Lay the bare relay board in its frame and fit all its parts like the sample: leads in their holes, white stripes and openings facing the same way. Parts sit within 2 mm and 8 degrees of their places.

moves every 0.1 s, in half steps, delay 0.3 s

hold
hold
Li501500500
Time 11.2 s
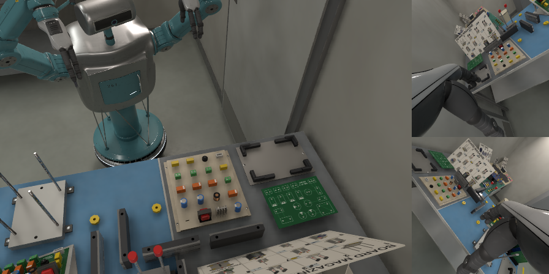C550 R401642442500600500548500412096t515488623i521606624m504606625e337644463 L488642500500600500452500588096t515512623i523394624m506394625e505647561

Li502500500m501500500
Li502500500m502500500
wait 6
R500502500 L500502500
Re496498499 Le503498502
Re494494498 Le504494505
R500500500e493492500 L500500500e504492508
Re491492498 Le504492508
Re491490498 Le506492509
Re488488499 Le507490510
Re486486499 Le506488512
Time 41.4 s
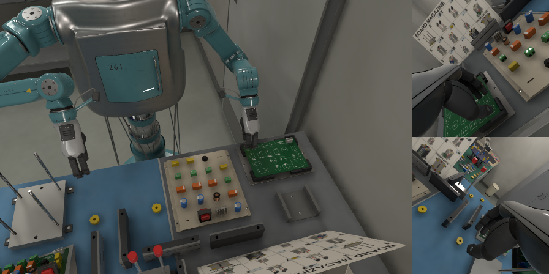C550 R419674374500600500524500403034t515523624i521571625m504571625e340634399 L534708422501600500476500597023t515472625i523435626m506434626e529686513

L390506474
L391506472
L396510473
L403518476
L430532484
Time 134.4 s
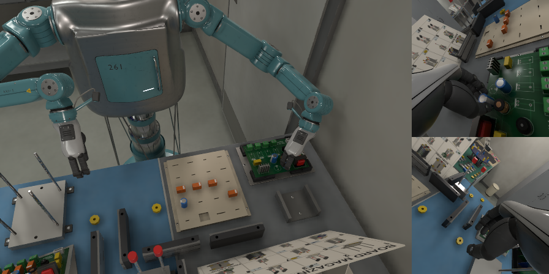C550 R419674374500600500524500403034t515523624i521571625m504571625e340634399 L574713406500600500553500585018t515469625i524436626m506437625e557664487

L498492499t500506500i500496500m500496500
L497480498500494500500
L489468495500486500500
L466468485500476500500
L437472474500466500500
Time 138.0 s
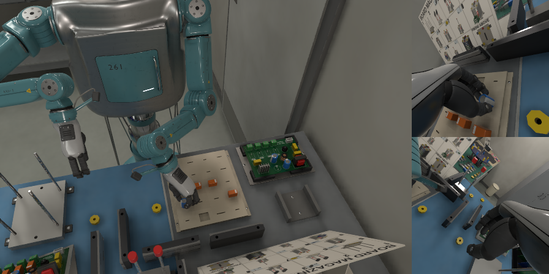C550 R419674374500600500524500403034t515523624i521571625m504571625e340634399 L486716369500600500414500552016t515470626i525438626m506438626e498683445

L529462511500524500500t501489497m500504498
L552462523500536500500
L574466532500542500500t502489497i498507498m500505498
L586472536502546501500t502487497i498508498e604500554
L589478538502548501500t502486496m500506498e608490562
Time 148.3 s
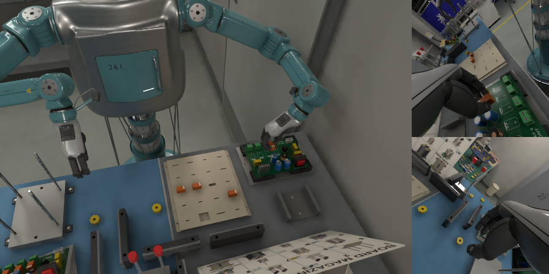C550 R419674374500600500524500403034t515523624i521571625m504571625e340634399 L563703418500600499593501536011t515466624i524441625m506441625e563653490

L503536502
L500522500
hold
L499502502500500497500
hold
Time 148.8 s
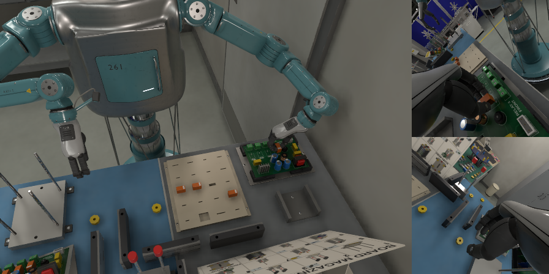C550 R419674374500600500524500403034t515523624i521571625m504571625e340634399 L567712421499600500597501524011t515466624i524441625m506441625e561656485

L500500500
L500502500
L500506500
L502510501
L502514501
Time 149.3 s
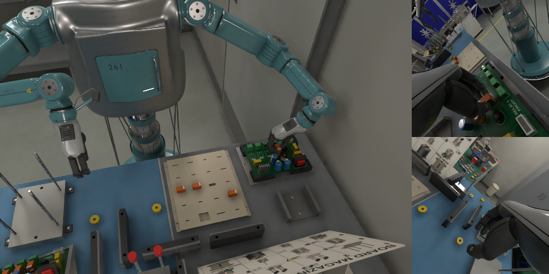C550 R419674374500600500524500403034t515523624i521571625m504571625e340634399 L567713421500600500597500524011t515466624i524441625m506441625e561656485

L500512500
hold
hold
hold
Lt500495498i500503499m500503499
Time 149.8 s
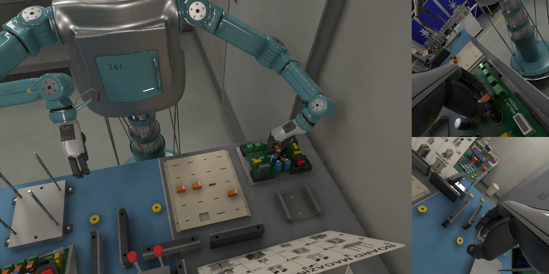C550 R419674374500600500524500403034t515523624i521571625m504571625e340634399 L567715421500600500597500524011t515466624i524441625m506441625e560657485

Lt501500500i500501500m500501500
Lt500501500i500499500m500499500
Lt500501500i500498500m500498500
L497500500t500502500i500497500m500497500
Lt500502500i500497500m500497500
L496498499t500504500i500495500m500495500
L496498499t500504500
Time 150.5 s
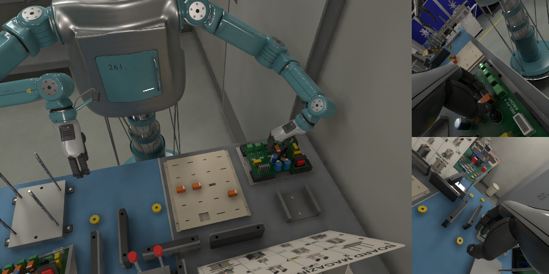C550 R419674374500600500524500403034t515523624i521571625m504571625e340634399 L567715421500600500597500524015t515468624i524439625m506439625e560657485

L498494499
L498488499
L497478498499496502500
L492472497500490500500t501500500
L473474485500478500500
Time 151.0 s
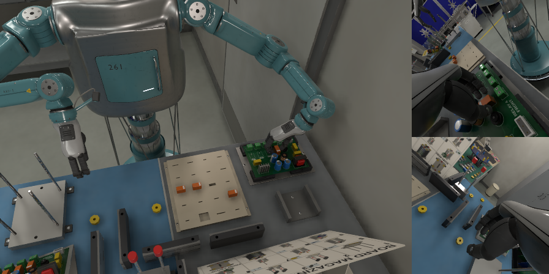C550 R419674374500600500524500403034t515523624i521571625m504571625e340634399 L567714421500600500597500524024t514473624i524434625m507434625e560657485

L449478475500466500500
L429484465500456500500
L418488460499452502500
L413494456499448502500
L414496454499444502500
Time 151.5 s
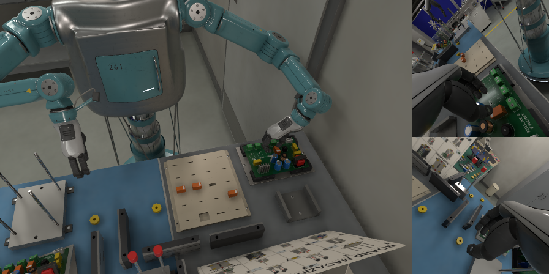C550 R419674374500600500524500403034t515523624i521571625m504571625e340634399 L559708417501600500591499542025t515473624i524434625m507434625e561655492

L414498454499442502500
L413498456499442502500
L412500455499442502500
L412502455499440502500
L412502455500440500500
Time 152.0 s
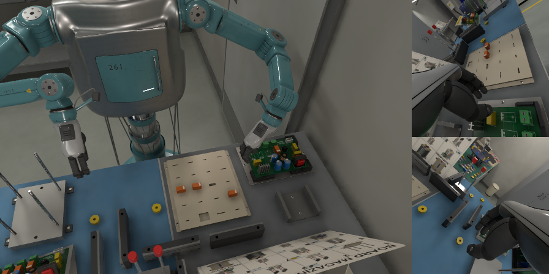C550 R419674374500600500524500403034t515523624i521571625m504571625e340634399 L537707406501600501560499580025t515473624i524434625m507433625e560659494

L414502454498442499500
L414506454498446499500
L414510454497450500500
L418514457498454499500
L425520460500460500500
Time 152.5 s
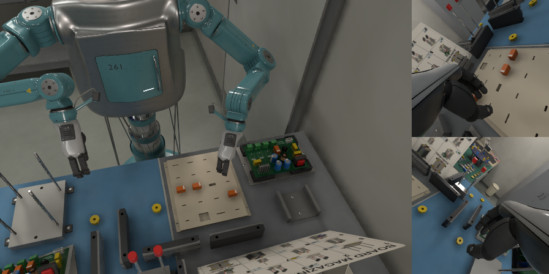C550 R419674374500600500524500403034t515523624i521571625m504571625e340634399 L516707395500600501517499599025t515473624i524434625m507433625e550672483

L449534475500472500500
L478544489498484499500
L496538499
L500524500
L500512500
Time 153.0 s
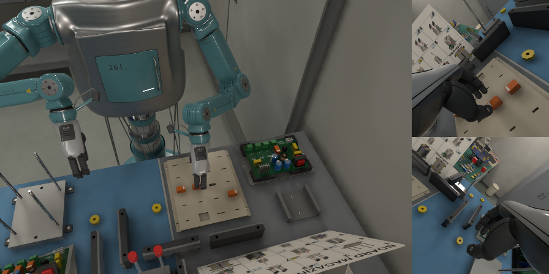C550 R419674373500600500524500403034t515523624i521571625m504571625e340634399 L496712385499600500479500598025t515473624i524434625m507433625e528686468

hold
hold
hold
Lt500495500i500505500m500505500
hold
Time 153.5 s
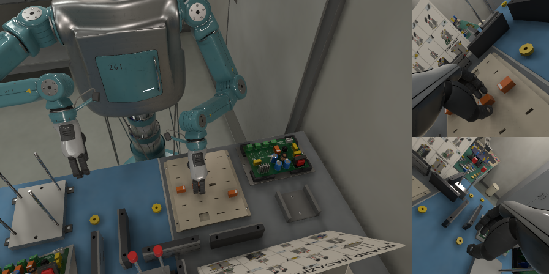C550 R419674374500600500524500403034t515523624i521571625m504571625e340634399 L496718385500600500476500597025t515473624i524434625m507433625e527687470

Lt500495500i500505500m500505500
Lt500496500i500505500m500505500
Lt500496500i500505500m500505500
L500498500t500501500m500503500
L500492500t500496499i499502499m500501499
L502484501500502500500t501490497i499503499m500503498
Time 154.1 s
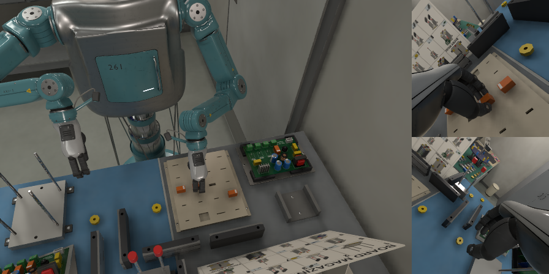C550 R419674374500600500524500403034t515523624i521571625m504571625e340634399 L496718385500600500476500597013t515468625i524440626m507440626e527687470

L511472505500512500500t501486495i499503498m499504497
L523464512500524500500t501488496i499504498
L543466522502534501500t501488497i499506498m499506498
L562470533502540501500t501489497i499507498
L573476539500546500500
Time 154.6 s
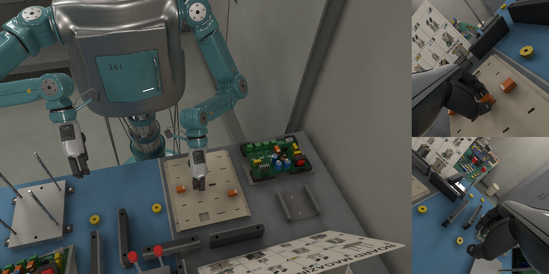C550 R419674374500600500524500403034t515523624i521571625m504571625e340634399 L497714386500600499482501598011t515466624i524440625m506441625e531685470

L576482541500550500500
L578486542502552501500
L578490542502552501500
L581492542500554500500
L581494542500556500500
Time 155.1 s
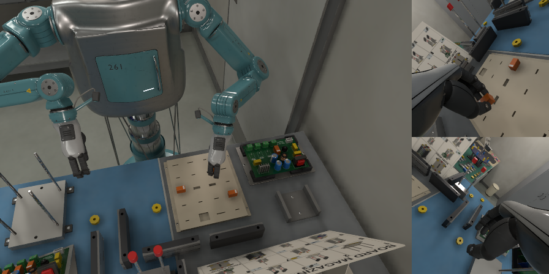C550 R419674374500600500524500403034t515523624i521571625m504571625e340634399 L512707394500600500517500599010t515466624i524441625m506441625e548674481

L581496542502556501500
L579498541502556501500e514472515
L576500541502554501500
L575504543500554500500
L578508542500550500500
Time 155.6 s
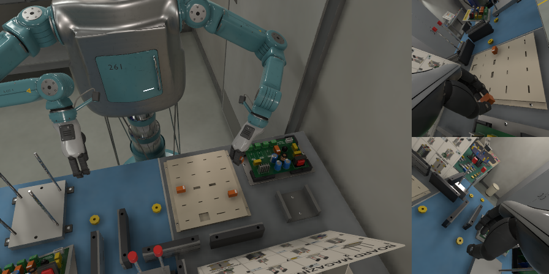C550 R419674374500600500524500403034t515523624i521571625m504571625e340634399 L533705405501600500562500578010t515466624i524441625m506441625e561656492

L575514540502548501500
L562522533503542500500
L545528526501538498500
L524528515501526498500
L506524505501512498500
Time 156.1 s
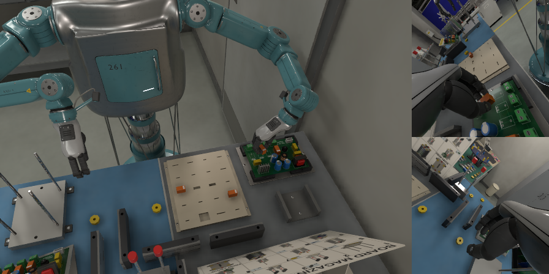C550 R419674374500600500524500403034t515523624i521571625m504571625e340634399 L555707417499600499592501539010t515466624i524441625m506441625e562654490

L499514502501504498500
L500504500
hold
hold
L500504500
